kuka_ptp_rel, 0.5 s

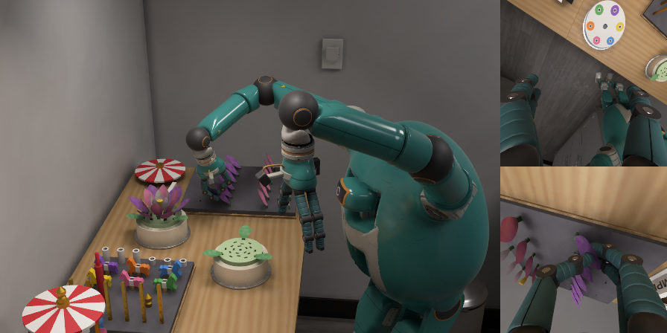R joints 78 87 -76 99 -83 98 -137, 371 -451 71, -34 -18 -92, 92 -26 -28, 0, tips 0 6 137, 12 17 148, -12 17 148. L joints 142 68 -109 52 -60 114 -79, 489 375 440, 0 1 -100, 0 -100 -1, 126, tips 0 75 145, 12 -74 147, -12 -74 147. Torso joints 472. Base. Camera 983 1431 1148, -32 -84 -45, -93 36 -2

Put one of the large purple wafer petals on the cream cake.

R: PTP_REL {A1 4.88, A2 -0.29, A3 2.77, A4 0.11, A5 3.07, A6 6.82, A7 1.85}
L: PTP_REL {A1 -0.07, A2 -0.09, A3 -0.01, A4 -0.23, A5 -0.02, A6 0.01, A7 -0.15}
